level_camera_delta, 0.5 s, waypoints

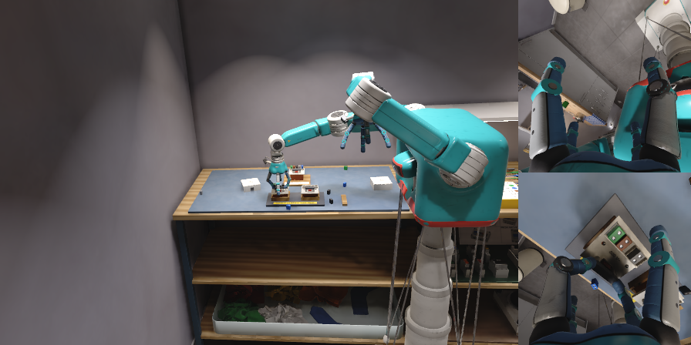R 40 771 1745, 1 100 1, 100 -1 -9, 37, tips 0 -25 122, 80 0 120, 0 25 122, -75 0 122. L 319 438 1281, -6 87 -49, 10 50 86, 126, tips 0 73 123, 73 0 123, 0 -73 123, -73 0 123. Base. Camera 864, -3 37 93, 100 7 0

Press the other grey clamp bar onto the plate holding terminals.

R499507500500500500485t500536474i500500500m500452455r499500501 B500500500
